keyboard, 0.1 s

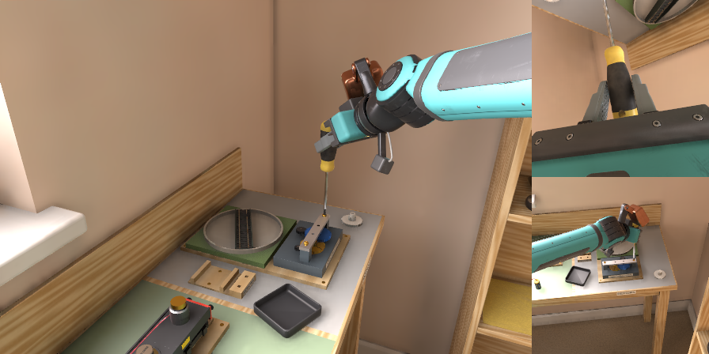R 121 272 745, -42 60 68, -85 -1 -52, 33. Camera 494, 0 42 91, 100 1 0

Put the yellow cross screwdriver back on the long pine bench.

> r3 x33
